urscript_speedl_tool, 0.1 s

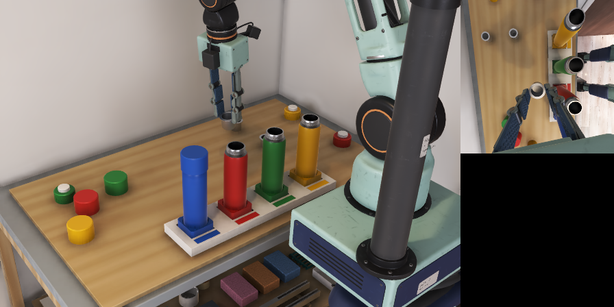R 3 630 1233, 7 99 9, 77 0 -64, 38. Base. Camera 864, 1 52 86, 100 -1 0

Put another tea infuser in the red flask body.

speedl(in_tool([-0.148, 0.165, -0.103, -0.01, 0.08, 0.15]), a=5)
rq_move(195)
set_base([0.000, 0.000, 0.00])
